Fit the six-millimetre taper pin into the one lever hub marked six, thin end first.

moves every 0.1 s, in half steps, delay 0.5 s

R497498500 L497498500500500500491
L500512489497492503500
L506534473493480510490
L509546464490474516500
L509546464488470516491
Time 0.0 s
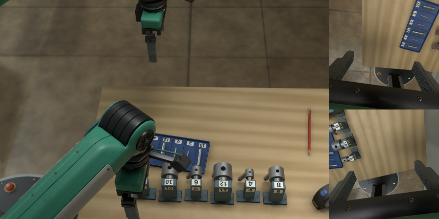C551 R475708362499600500485500401110e409663298 L484712476500600500485500401110e436670555

L508542466488470516500
L506540470488470516491
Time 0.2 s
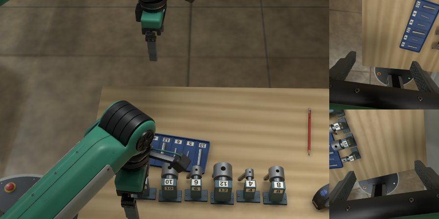C551 R475707362499600500485500401110e409663298 L484713475500600499487499401101e436670555

L505536472488470516500
L505534472488468516492
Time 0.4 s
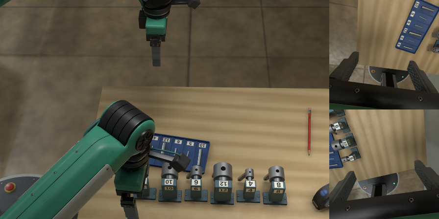C551 R475707362499600500485500401110e409663298 L485719471494600495497495400092e439673552

L506534473488468516500
L506534473488470516491
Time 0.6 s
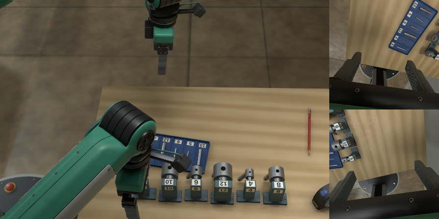C551 R475708362499600500485500401110e409663298 L487724467488599490510491401083e441676550

L506532473488470516500e505526491
L505532474488470516491e504524493
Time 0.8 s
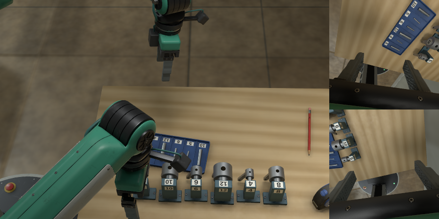C551 R475708362499600500485500401110e409663298 L487728464483597483522487403074e442679549

L505532474488470516500e503524494
L505532474488470516491
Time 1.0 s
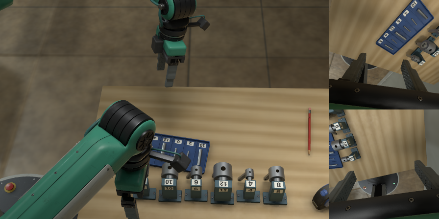C551 R475708362499600500485500401110e409663298 L488732461480595477534485407066e442682548

L505532474488470516500
L505534474488470516491
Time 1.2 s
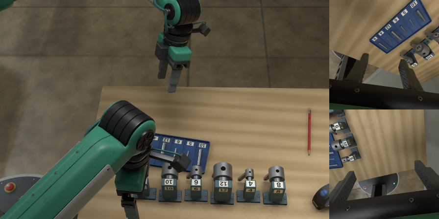C551 R475708362499600500485500401110e409663298 L489736458477593470546483413057e443685547

L505534474488468516500
L505534474488468516500
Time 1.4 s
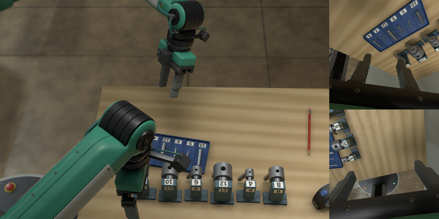C551 R475708362499600500485500401110e409663298 L490740455475589463557483419048e443688547

L504536476486470517500
L504538476488470516500
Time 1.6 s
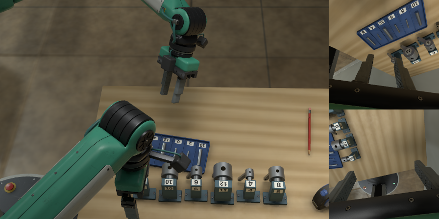C551 R475708362499600500485500401110e409663298 L491744452474586456567483427039e443691547

L505540474489470517500
L504544473488470516500
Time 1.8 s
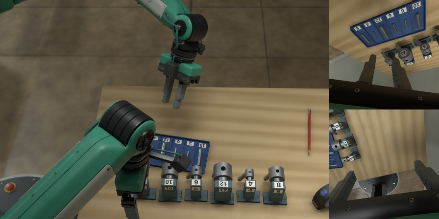C551 R475708362499600500485500401110e409663298 L492748449474582449576485437030e443694546

L501548473488470516500
L499552475489470514500
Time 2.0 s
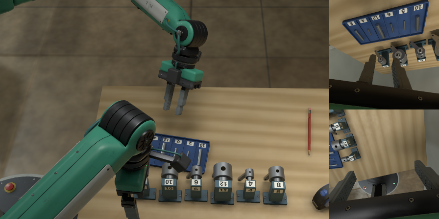C551 R475707362499600500485500401110e409663298 L492752447475578442584487447030e442698546

L498550479492476511500
L497546486494486506500
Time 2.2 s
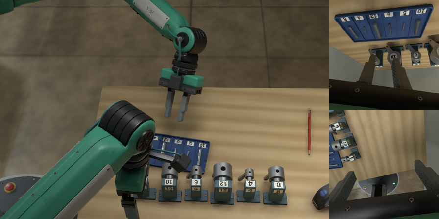C551 R475707362499600500485500401110e409663298 L493756444477573436590491457030e442702546

L497530492497494503500e501514490
L496512496
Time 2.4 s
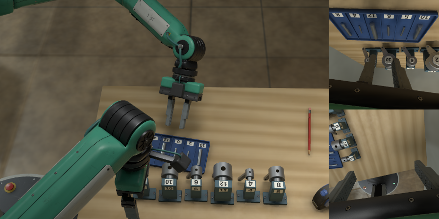C551 R475708362499600500485500401110e409663298 L494762441480569430595495468030e441707546

hold
hold
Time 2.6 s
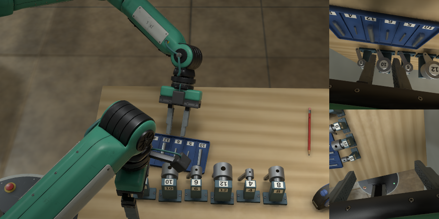C551 R475708362499600500485500401110e409663298 L494768438484566426597499477030e440711545

L499498501
hold
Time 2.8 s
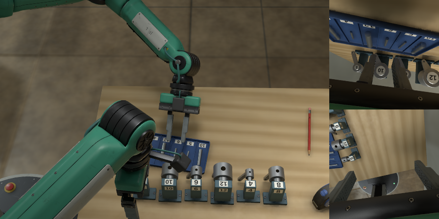C551 R475708362499600500485500401110e409663298 L493772437484564425598500480030e440713545

hold
L497496500
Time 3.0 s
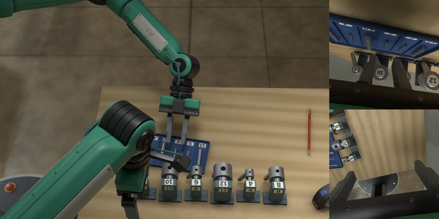C551 R475708362499600500485500401110e409663298 L493772437485564425598500480030e440712544

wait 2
L497500500500498500481
L499516499
L499532499
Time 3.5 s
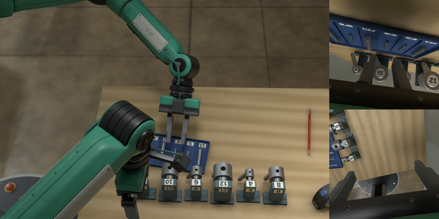C551 R475708362499600500485500401110e409663298 L494772437485564425598500480030e440712545

L499532499
L499524499
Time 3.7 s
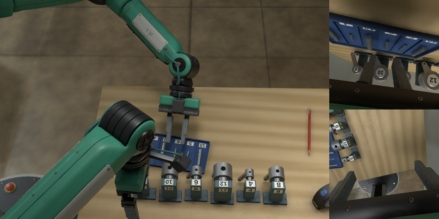C551 R475708362499600500485500401110e409663298 L493772437485565425598500480030e440712545

L497514500
L497508500499498499500
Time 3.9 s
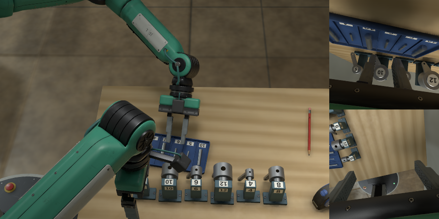C551 R475708362499600500485500401110e409663298 L493772437485564425598500481017e440713544

L497504500
L497502500500500500500
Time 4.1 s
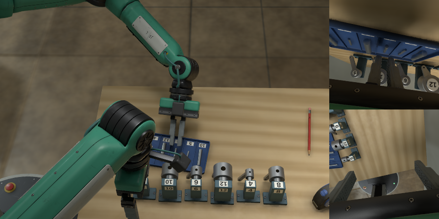C551 R475708362499600500485500401110e409663298 L494777437485564425598500481011e440715543

hold
hold
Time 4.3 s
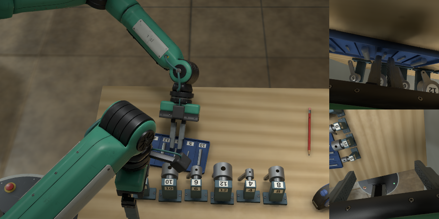C551 R475708362499600500485500401110e409663298 L494779437485564425598500481011e440716543

L497500500500500500489
hold
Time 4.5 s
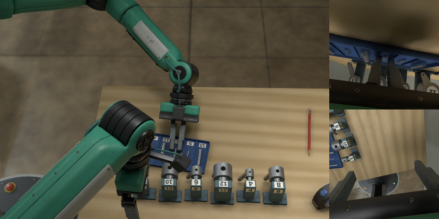C551 R475708362499600500485500401110e409663298 L493780437486564424598500482011e439717543

hold
hold
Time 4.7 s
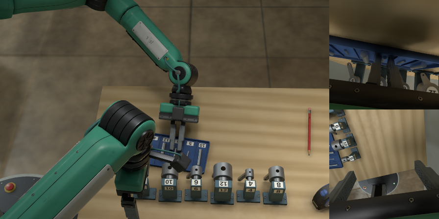C551 R475707362499600500485500401110e409663298 L493780437486564425598500481011e439717543

hold
hold
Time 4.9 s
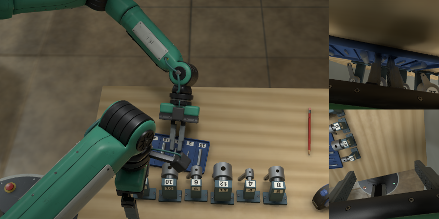C551 R475708362499600500485500401110e409663298 L493780437486564425598500481011e439717543

L500480500506504494500
L501460499511510488500
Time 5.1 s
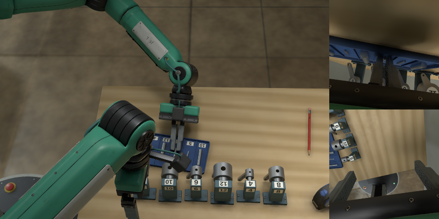C551 R475708362499600500485500401110e409663298 L493780437486564424598500481005e439717543

L501450499515514484500
L500452497519516480500
L501454496521518478500
L501456493522520477500
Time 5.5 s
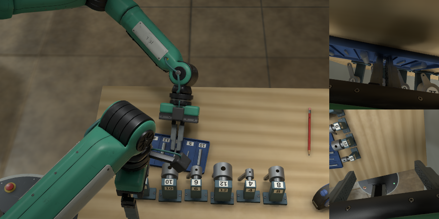C551 R475708362499600500485500401110e409663298 L493780437486564425598500481005e440716543

L501460493522520477500
L504462493521518478500
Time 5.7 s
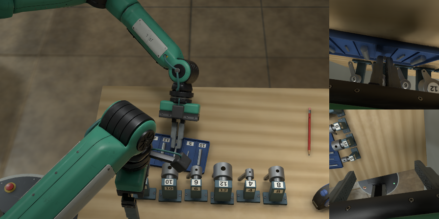C551 R475708362499600500485500401110e409663298 L494775437486569429597495477005e441711543

L503464491521518478500
L503464489522520477500e522452468
